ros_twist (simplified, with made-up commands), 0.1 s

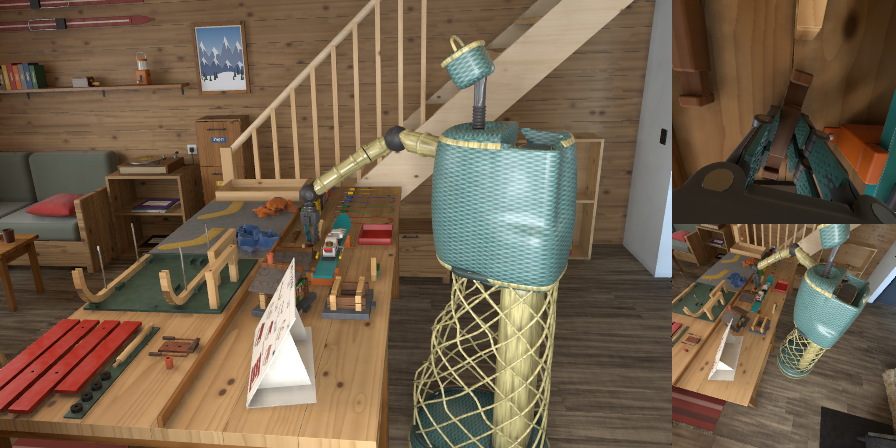R 893 -266 31, 0 -1 -100, -100 -9 0, 21. Base. Camera -394 1870 951, 45 -83 -32, -89 -46 -4

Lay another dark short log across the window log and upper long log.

twist: {linear: {x: 0.001, y: 0.006, z: 0.089}, angular: {x: 0.00, y: 0.00, z: 0.00}}
gripper: {position: 0.011}
cmd_vel: {linear: {x: 0.000, y: 0.000}, angular: {z: 0.00}}
